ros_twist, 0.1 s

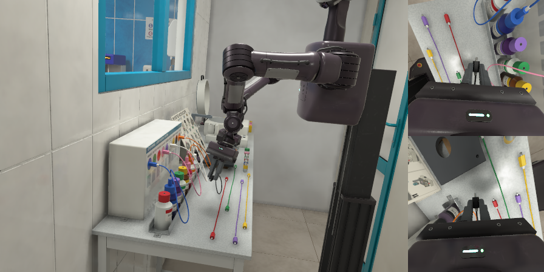R 424 -316 116, 18 -14 -97, -91 34 -21, 14. L 431 109 149, 25 26 -93, 92 -36 14, 14. Base. Camera 330 1217 555, 13 -97 -22, -99 -15 8

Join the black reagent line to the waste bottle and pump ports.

right_twist: {linear: {x: 0.016, y: -0.004, z: 0.119}, angular: {x: 0.43, y: -0.42, z: -0.39}}
right_gripper: {position: 0.000}
left_twist: {linear: {x: 0.026, y: -0.123, z: 0.128}, angular: {x: -0.17, y: -0.17, z: -0.54}}
left_gripper: {position: 0.000}
cmd_vel: {linear: {x: 0.000, y: 0.000}, angular: {z: 0.00}}
